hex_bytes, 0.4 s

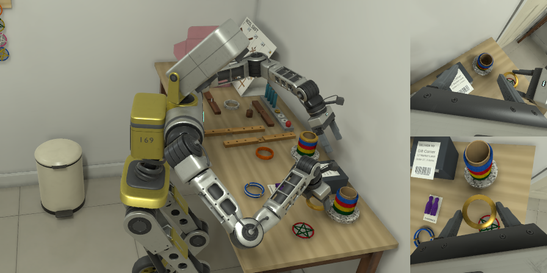R 473 1056 1255, 39 87 30, 61 1 -79, 76. L 532 920 1410, 54 78 -33, -52 0 -85, 90. Base. Camera 1947, 5 55 83, 100 -8 0

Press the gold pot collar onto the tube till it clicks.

C808A693B679802AA767B4836555368008008002F7800800800
